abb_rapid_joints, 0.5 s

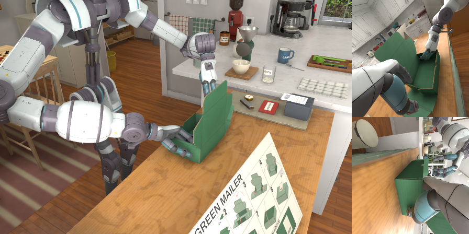R joints 51 67 -67 108 82 -10 -82, 672 -263 39, 80 3 -59, 0 100 5, 3, tips 21 50 151, 30 74 152, 6 73 155. L joints 56 35 -49 114 52 -72 5, 630 12 146, 9 -1 -100, -59 81 -6, 62, tips 22 -20 153, 30 -97 155, 6 -106 155. Torso joints 552. Base. Camera 1045 -1024 725, -42 74 -52, 88 48 -2
T_ROB_R: MoveAbsJ [50.6,66.6,-67.0,107.8,81.7,-10.3,-82.2], vmax, fine, tool0;
T_ROB_R: g_MoveTo 3.1;
T_ROB_R: Set_thumb [20.9,50.3,150.5];
T_ROB_R: Set_index [30.2,74.3,152.4];
T_ROB_R: Set_middle [6.4,73.4,155.3];
T_ROB_L: MoveAbsJ [55.8,34.9,-49.3,114.0,52.3,-72.4,4.5], vmax, fine, tool0;
T_ROB_L: g_MoveTo 61.5;
T_ROB_L: Set_thumb [21.6,-19.6,153.3];
T_ROB_L: Set_index [30.0,-97.2,154.6];
T_ROB_L: Set_middle [5.9,-105.8,154.6];
Set_torso [551.5];
Set_base [0.0,0.0,0.0];

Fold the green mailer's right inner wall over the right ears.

T_ROB_R: MoveAbsJ [50.2,66.5,-67.1,107.7,81.4,-9.4,-82.7], vmax, fine, tool0;
T_ROB_R: g_MoveTo 0.0;
T_ROB_R: Set_thumb [23.5,71.2,141.6];
T_ROB_R: Set_index [29.2,67.3,150.4];
T_ROB_R: Set_middle [6.4,58.4,148.3];
T_ROB_L: MoveAbsJ [59.4,36.7,-49.4,106.4,72.2,-69.9,-24.6], vmax, fine, tool0;
T_ROB_L: g_MoveTo 62.1;
T_ROB_L: Set_thumb [21.5,-17.0,153.5];
T_ROB_L: Set_index [30.1,-99.9,154.6];
T_ROB_L: Set_middle [5.9,-99.5,154.6];
Set_base [-0.1,-0.1,0.0];
